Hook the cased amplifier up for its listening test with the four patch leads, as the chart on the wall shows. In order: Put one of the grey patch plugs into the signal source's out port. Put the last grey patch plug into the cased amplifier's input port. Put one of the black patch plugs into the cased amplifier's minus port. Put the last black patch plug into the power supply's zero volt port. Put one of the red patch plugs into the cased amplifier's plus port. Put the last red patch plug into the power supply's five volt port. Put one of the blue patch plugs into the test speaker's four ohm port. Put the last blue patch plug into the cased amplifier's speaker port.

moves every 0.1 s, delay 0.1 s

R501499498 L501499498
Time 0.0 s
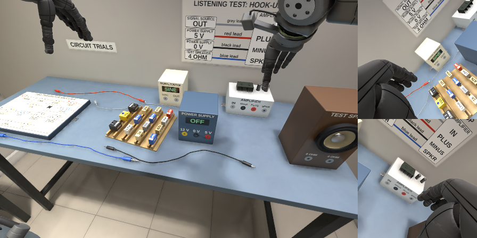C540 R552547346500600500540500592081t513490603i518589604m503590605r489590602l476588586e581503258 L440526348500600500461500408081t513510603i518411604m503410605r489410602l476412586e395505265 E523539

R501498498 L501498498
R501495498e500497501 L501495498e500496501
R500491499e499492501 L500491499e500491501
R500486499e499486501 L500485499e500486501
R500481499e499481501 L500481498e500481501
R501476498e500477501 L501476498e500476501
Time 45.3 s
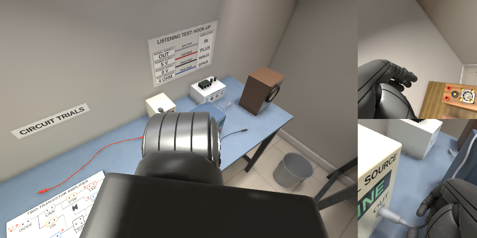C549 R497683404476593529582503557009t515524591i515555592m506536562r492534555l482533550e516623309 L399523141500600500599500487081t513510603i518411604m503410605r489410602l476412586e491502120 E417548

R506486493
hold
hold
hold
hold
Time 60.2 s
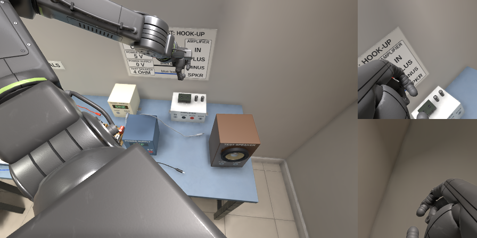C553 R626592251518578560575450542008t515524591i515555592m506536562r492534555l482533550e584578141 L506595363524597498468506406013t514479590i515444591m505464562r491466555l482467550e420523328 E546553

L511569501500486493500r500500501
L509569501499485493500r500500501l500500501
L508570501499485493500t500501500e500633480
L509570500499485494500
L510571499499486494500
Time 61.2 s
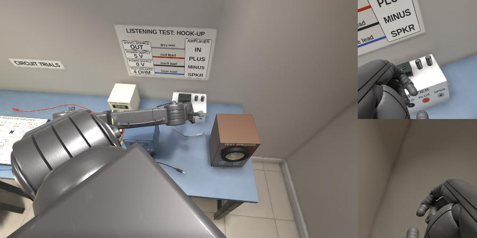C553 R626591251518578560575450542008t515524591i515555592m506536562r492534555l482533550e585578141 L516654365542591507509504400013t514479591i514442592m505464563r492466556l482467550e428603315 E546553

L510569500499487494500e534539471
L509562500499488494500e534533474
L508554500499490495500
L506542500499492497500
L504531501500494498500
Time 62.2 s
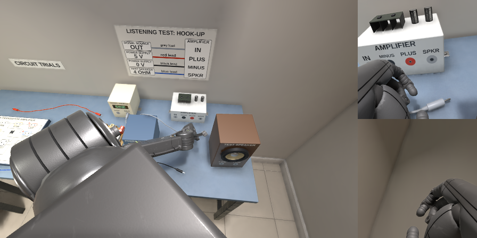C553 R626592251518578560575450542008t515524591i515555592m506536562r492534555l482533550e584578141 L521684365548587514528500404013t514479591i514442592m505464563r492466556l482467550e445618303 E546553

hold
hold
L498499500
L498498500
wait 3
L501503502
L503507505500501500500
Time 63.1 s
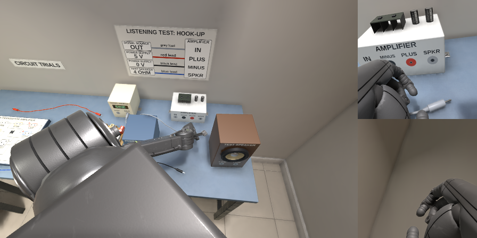C553 R626592251518578560575450542008t515524591i515555592m506536562r492534555l482533550e584578141 L521684365548587514528500404013t514479591i514442592m505464563r492466556l482467550e445618303 E546553

L506514510500502500500
L508519514500502500500
L509522514500502500500
L508523512500502500500
L505520508
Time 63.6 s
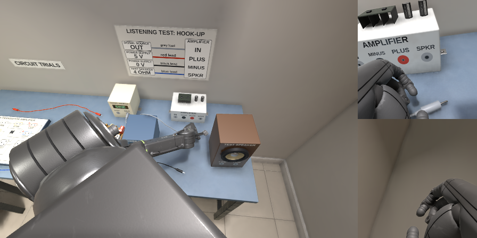C553 R626592251518578560575450542008t515524591i515555592m506536562r492534555l482533550e584578141 L524691370548587513526500403013t514479591i514442592m505464563r492466556l482467550e454620305 E546553

L502517504
L500512502
L499509500
hold
hold
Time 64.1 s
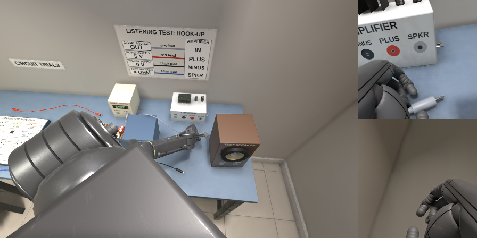C553 R626592251518578560575450542008t515524591i515555592m506536562r492534555l482533550e584578141 L525697371548587512525500403013t514479591i514442592m505464563r492466556l482467550e458620304 E546553

hold
hold
L499500498500499500500t501495500i501505500
L499501497501497500500
L499501497i500505500
Lt500498500i500505500
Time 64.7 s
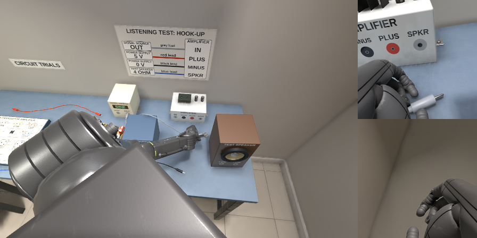C553 R626592251518578560575450542008t515524591i515555592m506536562r492534555l482533550e584578141 L525698371548587513527500404007t515475591i515446592m505464563r492466556l482467550e460621303 E546553

L499500499500499500500i500505500
Lt500499500i501505500
Lt500498500i501505500
Lt499501499i500501499
Lt500496498i501505497m500500498r500500499l500500499
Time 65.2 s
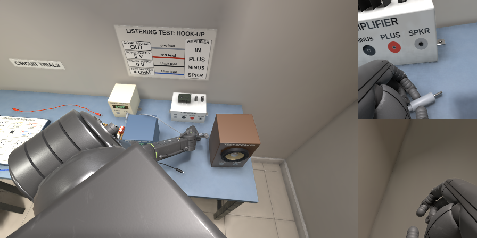C553 R626592251518578560575450542008t515524591i515555592m506536562r492534555l482533550e584578141 L525698371548587514528500404003t515473591i516452592m505464563r492466556l482467550e460621303 E546553

Lt500493497i501507496m500500497r500500497l500500498
Lt500494498i501506497l501500498
Lt500497499i500503499m500500497l501500498
Lm500500497r500500498l501500498
Lr500500498l500500498
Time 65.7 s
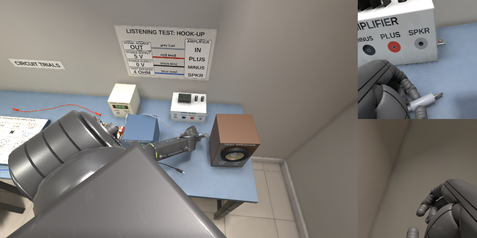C553 R626592251518578560575450542008t515524591i515555592m506536562r492534555l482533550e584578141 L525698371548587514528500404002t515473590i515453591m506464559r492466553l483467548e460621303 E546553

Lt500496499m500500498r500500498
hold
hold
Lm500499499r500499499l500499499
hold
L500500500
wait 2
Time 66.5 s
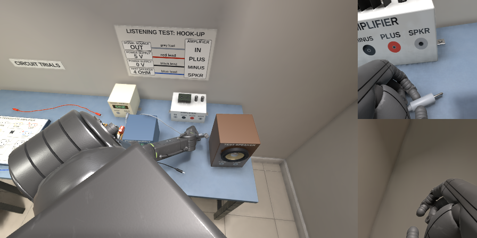C553 R626592251518578560575450542008t515524591i515555592m506536562r492534555l482533550e584578141 L525698371548587514528500404003t515473590i515453592m506463556r492466550l482466545e460621303 E546553

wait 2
L499498499
L499495499e494498504
L497491500499498499500e491498503
L494488500498495497500e488498502
L489486499496491495500
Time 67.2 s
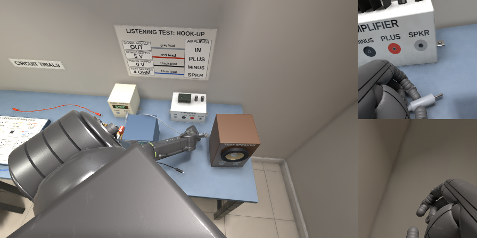C553 R626592251518578560575450542008t515524591i515555592m506536562r492534555l482533550e584578141 L525696371548586514529500404003t514473590i515453592m506463556r492466550l482466545e457620304 E546553

L484485499494486492500
L479487499492481490500
L475490499491477488500
L472492499490474486500t501495498i501505498r500499499
L470492499489472485500t501494498i501506497m500500499l500499499
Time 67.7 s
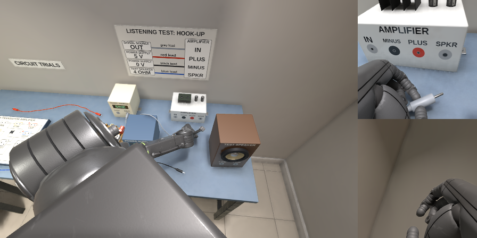C553 R626592251518578560575450542008t515524591i515555592m506536562r492534555l482533550e584578141 L518691370555581518550485415003t514473590i515453592m506463556r492465550l482466545e450621300 E546553

L470492498488471485500m500500498r500499498
L469493498488471485500t501493497i502507496l500499498e487501487
L470493498489471485500t501492497i502508496m500500498r499499498
L470494498489472485500
L471493498489472486500
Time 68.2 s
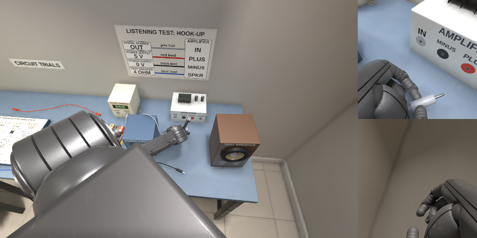C553 R626592251518578560575450542008t515524591i515555592m506536562r492534555l482533550e584578141 L506687370562572530574459446002t514473590i517454592m506463553r492464548l482465543e445622294 E546553

L472493498489473486500t501492496
L475494498490476488500
L479495499492480489500e495500493
L484497499494485492500
L488497500496489494500t502495498i499506497
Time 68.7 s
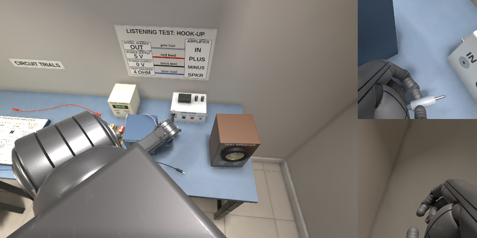C553 R626592251518578560575450542008t515524591i515555592m506536562r492534555l482533550e584578142 L496685370562566541577440479002t514472590i518454592m506463553r491464547l482465543e443622289 E546553

L493498499497493497500t502497499i499504498
L496499499m500500501r500501501l500500501
Lm500500502
Li500503498l501501501
hold
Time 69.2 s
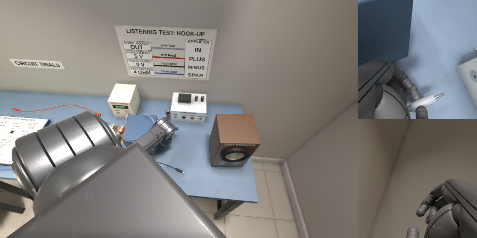C553 R626592251518578560575450542008t515524591i515555592m506536562r492534555l482533550e584578142 L493684370561565545576436490003t515473591i516454592m506463554r491465548l481465544e442622289 E546553

hold
hold
hold
L500504510495501500500
L501508520490502501500
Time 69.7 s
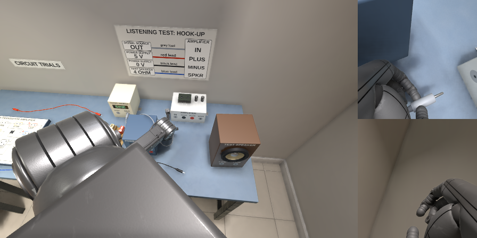C553 R626592251518578560575450542008t515524591i515555592m506536562r492534555l482533550e584578142 L493685371561566544576436490003t515473591i515453592m506463555r491465548l482466544e443622290 E546553

L502510529486503501500
L502510530485503501500t500495498i501505498r500500501
L500507522t500494497i501505497r500499500
L500503511494501500500t500493497i501506497m500500499r500499499l500499499
Lt501493497
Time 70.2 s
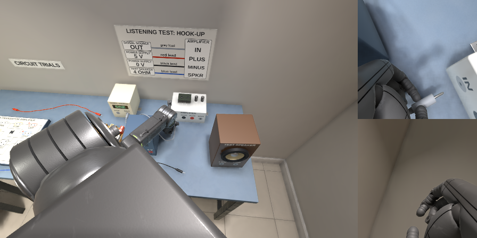C553 R626592251518578560575450543008t515524591i515555592m506536562r492534555l482533550e584578141 L494689380562573531577436498002t515473591i515453592m506463555r491464548l482466544e450619303 E546553

Lt501495498i501504498
Lt501496498
Lt500496498m500500501r500500501l500501501
Lr500501501
hold
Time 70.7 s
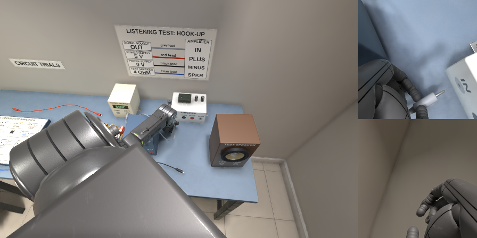C553 R626592251518578560575450542008t515524591i515555592m506536562r492534555l482533550e584578141 L494689380562573530577436499002t515473591i516453592m506463555r491464548l482466544e450619304 E546553

L499499501500501500500
L498499503499503500500
L498498507498505500500
L498499511498507500500
L499499512498507500500
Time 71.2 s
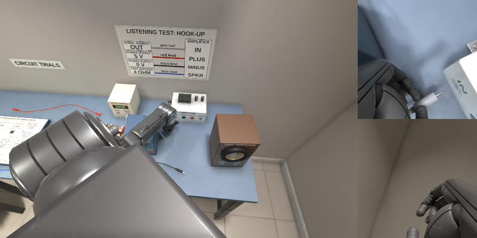C553 R626592251518578560575450542008t515524591i515555592m506536562r492534555l482533550e584578141 L494689382563573527577436497002t515473591i516453592m506463555r491465549l481466544e451619305 E546553

L498499511498506500500
L499498508
L499498506
hold
hold
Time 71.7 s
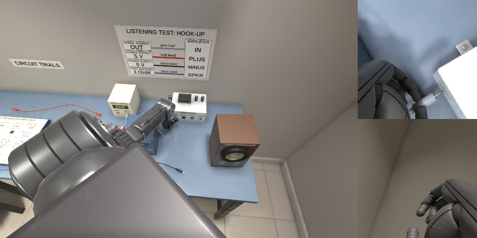C553 R626592251518578560575450542008t515524591i515555592m506536562r492534555l482533550e584578141 L494688386564574521576436493002t514473591i516453592m506463555r491465549l481466544e453616310 E546553

Lt501495498i501505497
Li501504497
Li501505497m500500499r500499499
Lt501494498i501506497l501499499
Lt501493497
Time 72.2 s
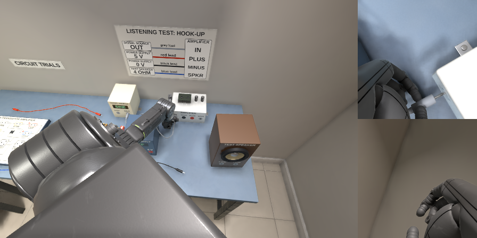C553 R626592251518578560575450542008t515524591i515555592m506536562r492534555l482533550e584578141 L494688386564574521576436493002t514473591i516453592m506463554r492464548l482466544e453616310 E546553

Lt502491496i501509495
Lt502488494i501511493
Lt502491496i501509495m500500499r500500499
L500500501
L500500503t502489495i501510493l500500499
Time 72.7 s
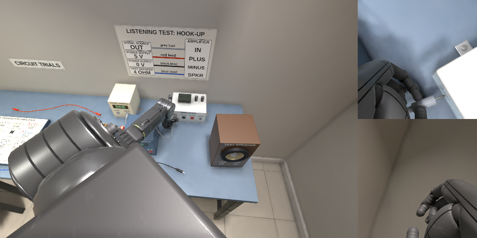C553 R626592251518578560575450542008t515524591i515555592m506536562r492534555l482533550e584578141 L494688386564574521576436493002t514473591i518454592m506463553r492464547l482465543e453616310 E546553

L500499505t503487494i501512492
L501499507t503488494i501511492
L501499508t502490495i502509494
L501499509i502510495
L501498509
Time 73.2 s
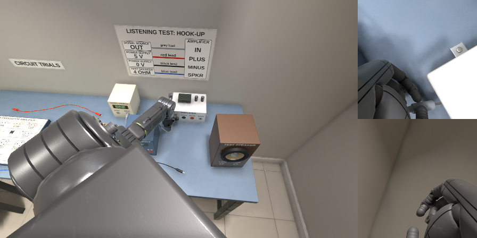C553 R626592251518578560575450542008t515524591i515555592m506536562r492534555l482533550e584578141 L494688388564574521576436493000t515472590i516455591m506463553r492464547l482465542e454616312 E546553

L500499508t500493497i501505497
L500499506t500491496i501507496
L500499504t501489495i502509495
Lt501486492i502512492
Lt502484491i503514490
